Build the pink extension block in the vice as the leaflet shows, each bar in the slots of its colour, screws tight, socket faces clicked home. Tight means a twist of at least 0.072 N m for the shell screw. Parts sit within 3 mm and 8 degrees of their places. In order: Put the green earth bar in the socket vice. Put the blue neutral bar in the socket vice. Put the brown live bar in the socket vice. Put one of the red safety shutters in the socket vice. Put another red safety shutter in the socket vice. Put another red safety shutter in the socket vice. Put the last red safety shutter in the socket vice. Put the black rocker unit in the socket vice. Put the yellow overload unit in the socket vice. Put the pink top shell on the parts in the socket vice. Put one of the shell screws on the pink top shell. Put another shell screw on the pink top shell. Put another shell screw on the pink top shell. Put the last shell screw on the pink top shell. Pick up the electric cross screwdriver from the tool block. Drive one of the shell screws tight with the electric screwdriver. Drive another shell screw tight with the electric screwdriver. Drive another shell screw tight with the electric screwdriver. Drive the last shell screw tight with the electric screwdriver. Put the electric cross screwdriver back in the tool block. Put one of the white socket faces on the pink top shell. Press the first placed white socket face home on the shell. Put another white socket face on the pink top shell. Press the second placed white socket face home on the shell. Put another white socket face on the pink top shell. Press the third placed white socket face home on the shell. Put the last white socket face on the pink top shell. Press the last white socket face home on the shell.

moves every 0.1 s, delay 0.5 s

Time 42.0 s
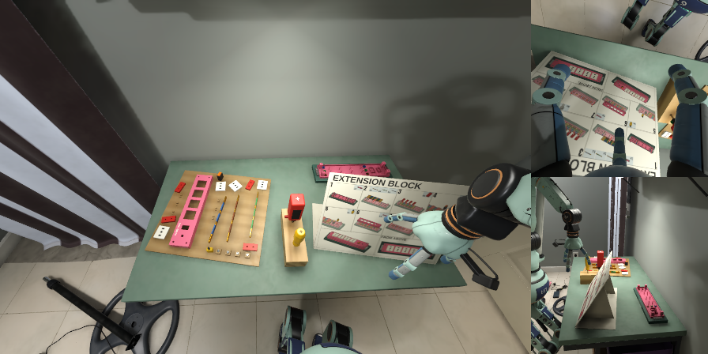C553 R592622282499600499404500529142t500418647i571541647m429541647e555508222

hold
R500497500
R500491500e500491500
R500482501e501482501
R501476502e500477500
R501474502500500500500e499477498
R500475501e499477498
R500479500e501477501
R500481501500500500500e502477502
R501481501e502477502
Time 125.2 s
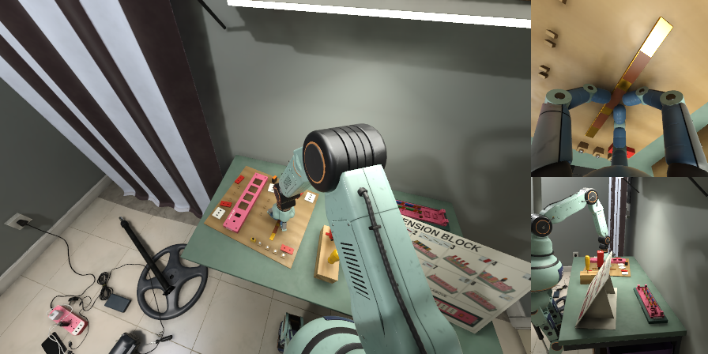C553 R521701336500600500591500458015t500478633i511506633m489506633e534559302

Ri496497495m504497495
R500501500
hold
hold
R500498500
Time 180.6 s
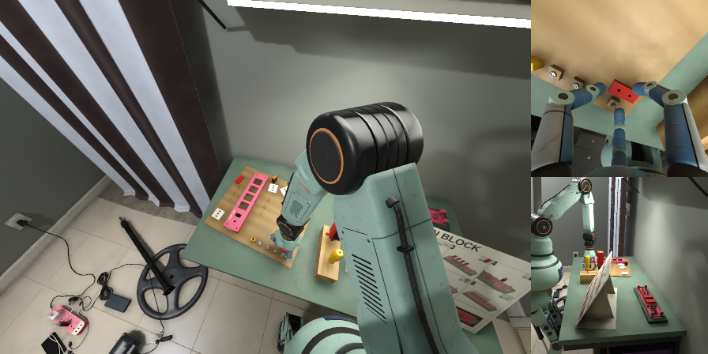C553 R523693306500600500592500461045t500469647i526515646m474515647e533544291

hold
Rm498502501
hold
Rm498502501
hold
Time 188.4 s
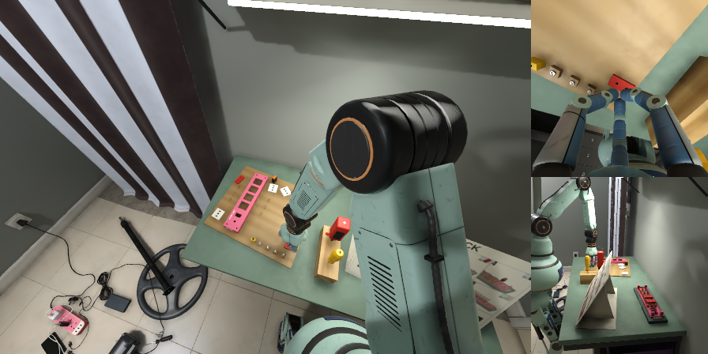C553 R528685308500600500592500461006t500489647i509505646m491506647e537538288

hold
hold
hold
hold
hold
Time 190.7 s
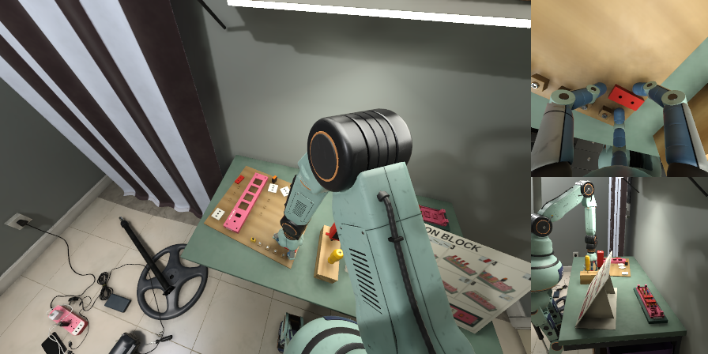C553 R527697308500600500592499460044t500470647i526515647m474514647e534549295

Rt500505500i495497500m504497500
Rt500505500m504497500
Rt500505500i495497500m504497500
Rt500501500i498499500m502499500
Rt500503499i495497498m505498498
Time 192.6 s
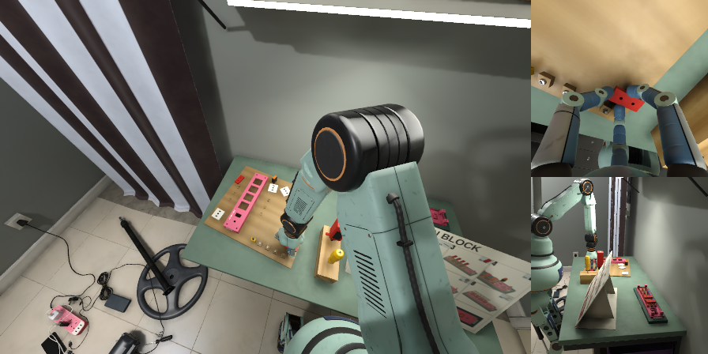C553 R527693308500600500592500461024t500481646i518510647m482510646e535546293

R548495540500478499500
R549495539500477499500
R551496536501477499500
R554496534501476499500t500503499i493498497
R557496529501476499500
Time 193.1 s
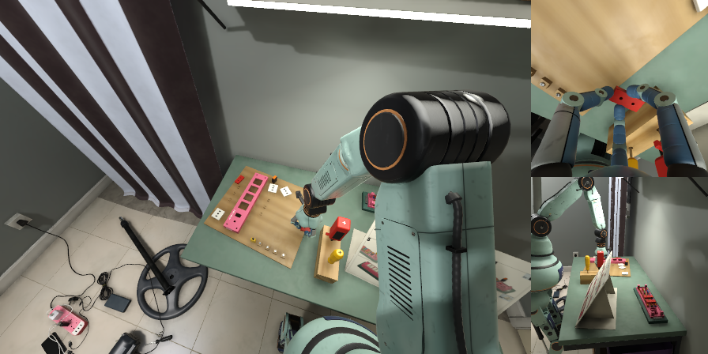C553 R545683323499600500599501488024t500482646i518510647m482510646e549539290

R558497524501476500500
R560497519500476500500
R561498515500476499500
R561499509501477499500
R563499505501477499500
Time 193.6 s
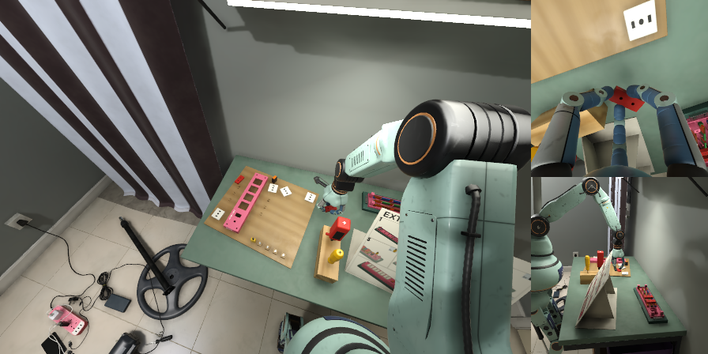C553 R572680343499600500595501531024t500481646i518510647m482510646e565545294

R564499501501477499500
R563500499500478499500
R560500498500479499500
R558500498501480499500
R549500498501483500500
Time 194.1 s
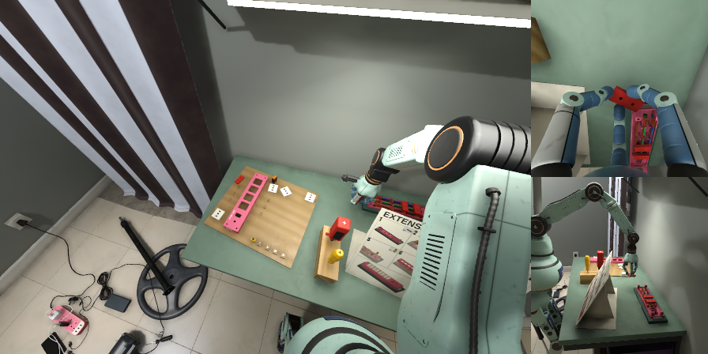C553 R605679352498600500573501568024t500481646i518510647m482510646e583552296

R539502499500486500500
R526508499500490499500m507499498
R515514500500494499500
R506515500
R501511500
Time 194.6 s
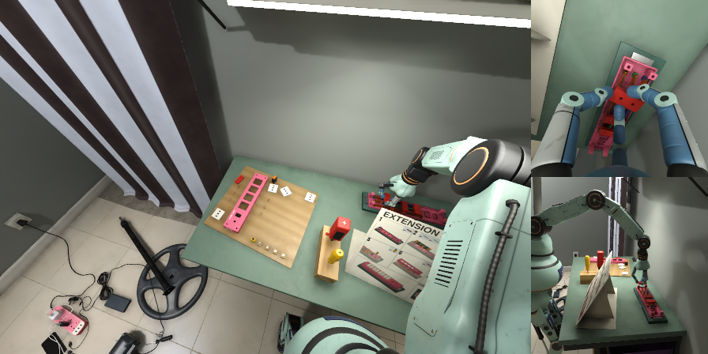C553 R637679351498600501541500591024t500481646i518510647m482510646e600562293

R500506500
hold
hold
hold
hold
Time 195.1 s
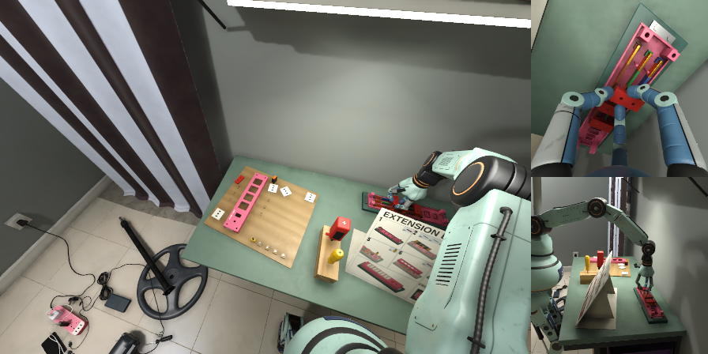C553 R648685351497600500529501596024t500482646i518511647m482511647e607572293

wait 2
R499503500501501499500
R499507499
R499508499501501499500
R500507500
R500505500
R500504500
R500502500
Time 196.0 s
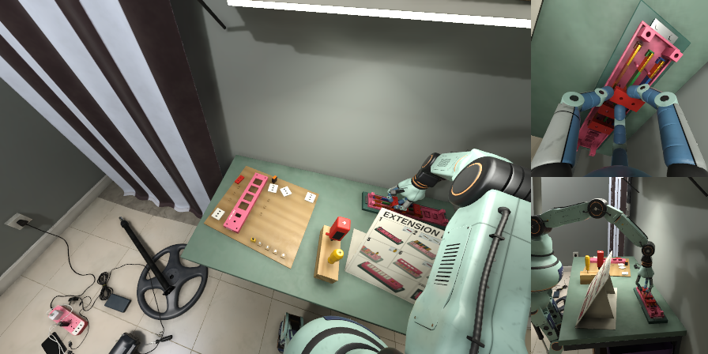C553 R648686351498600501529500596024t500482646i518511647m482511647e607572293

hold
hold
hold
hold
hold
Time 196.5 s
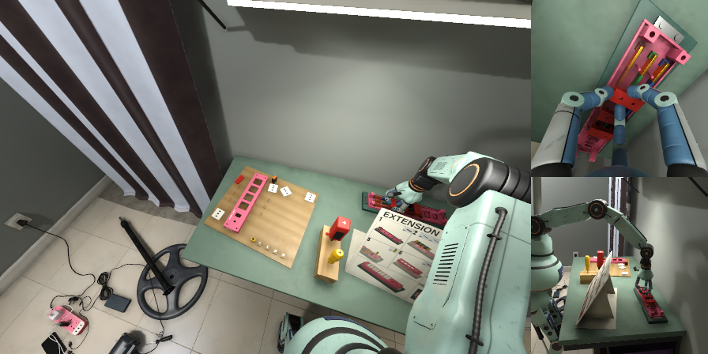C553 R647689351499600502530499595024t500482646i518511647m482511647e607574294

hold
Rt500501500i496499499m503498499
Rt500499500i499500500m501500500
Rt500498500i502501500m498501500
Rt500496500i504502500m496503500
Rt500493500i505503500m495503500
Ri504502500m496502500
Ri502501500m499500500
Rt500499500
hold
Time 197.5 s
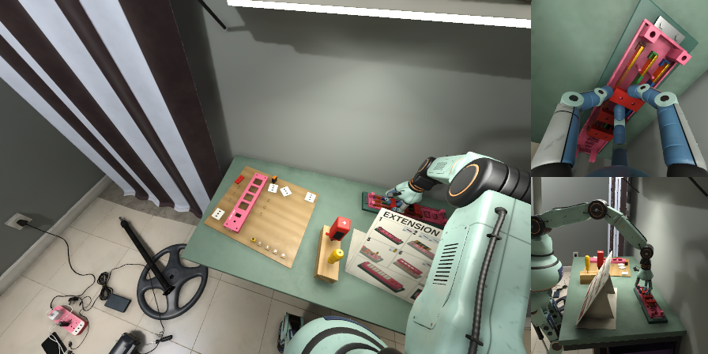C553 R647690351499600502530499595026t500480647i519511647m481511647e607574294

hold
R500495500
R500488500
R500481500
R500479500
R500484500
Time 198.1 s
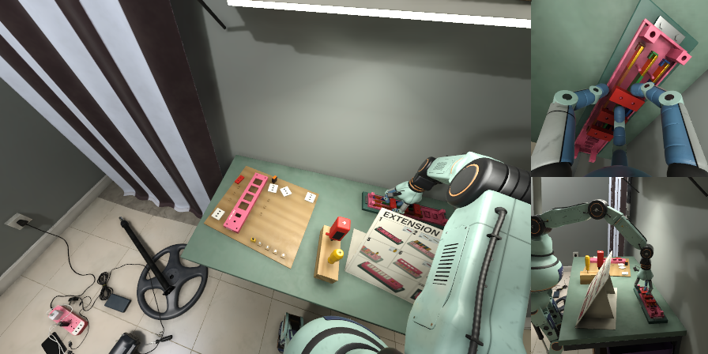C553 R647690351499600502530499595037t500474647i523513647m477513647e607574294

R500489500
hold
R500498500
hold
hold
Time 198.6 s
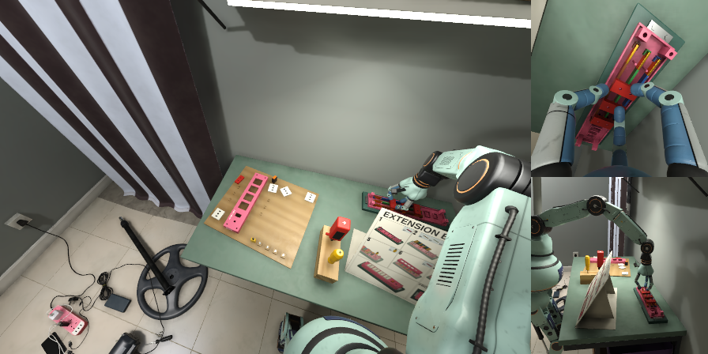C553 R647681351499600502530498595037t500474647i523513647m477513647e606569292

B500502500
B500506500
B500513500
B500520500
B499525500
B499529501
B499533501
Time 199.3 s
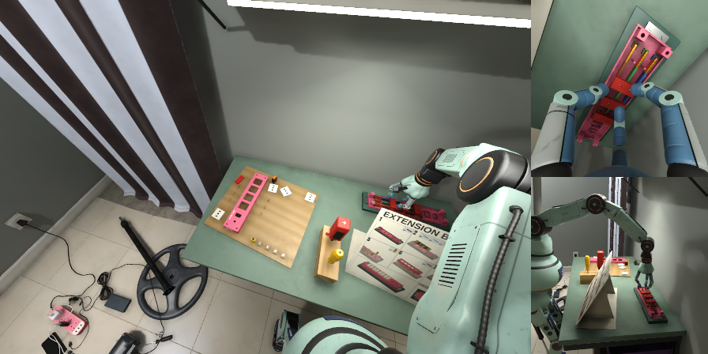C553 R647680351499600502530499595037t500474647i523513647m477513647e605567292

B499534500
B500533500
B500532500
B499529500
B499526500
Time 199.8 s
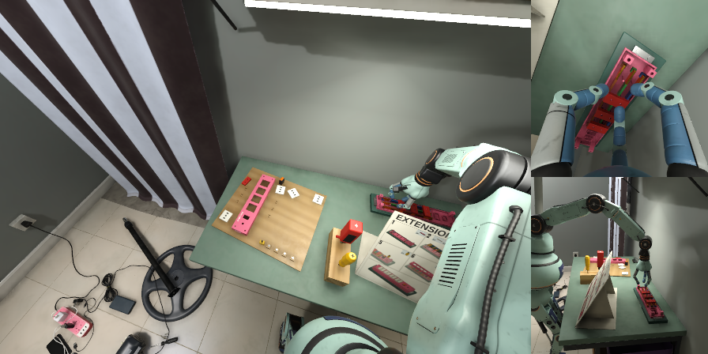C553 R647680351499600502530499595037t500474647i523513647m477513647e605567292

B500520501
B500514501
B500506500
hold
hold
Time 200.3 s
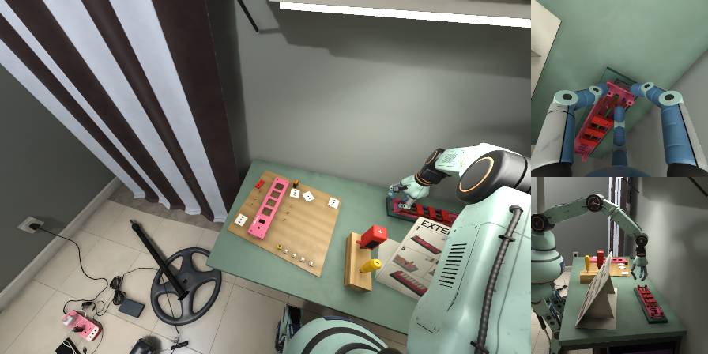C553 R647680351499600502530499595037t500474647i523513647m477513647e606567292

hold
hold
R498500500
R493500501
R486500503500501500500
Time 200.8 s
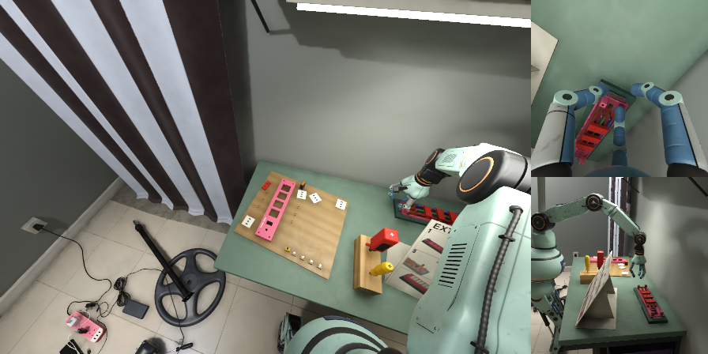C553 R648680351499600502530499595037t500474647i523513647m477513647e606567292

R471500507500502500500
R457500510500503500500
R448500511500503500500
R443500512500504500500
R442500512500504501500
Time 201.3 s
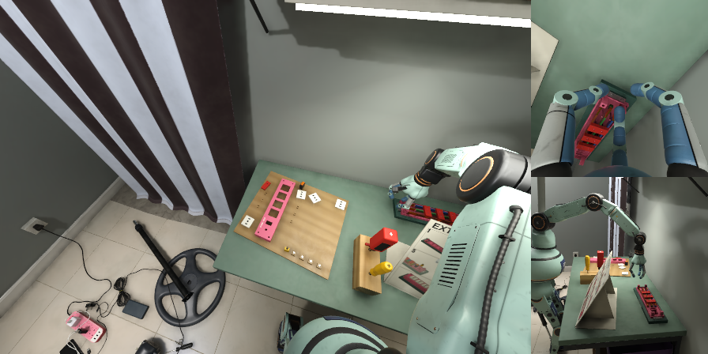C553 R646680351499600502530499595037t500474647i523513647m477513647e605567292

R441500512499504501500
R442500512499504500500
R440500513500504500500
R441500513500503501500
R441500512500503501500t500496500i503502500m496502500
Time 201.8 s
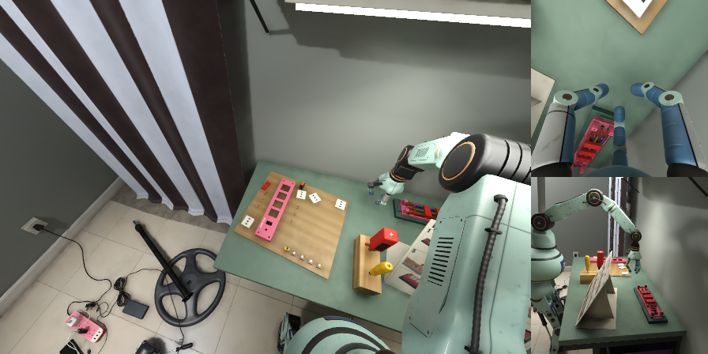C553 R623680356500600502536498593037t500474647i523513647m477513647e593560296

R441501512500504501500
R441501513500504501500
R442501513500504501500
R441501513500504500500
R441501512500503500500
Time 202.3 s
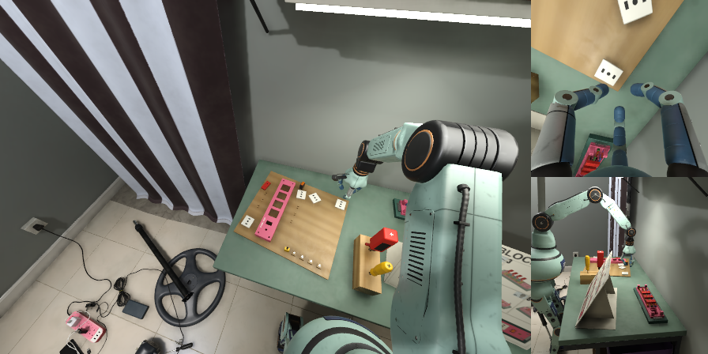C553 R591680363500600501542499591037t500474647i523513647m477513647e576557300

R441501512500503501500
R441501512500504501500
R440501513500504501500
R442501513500504500500
R442501512500504500500
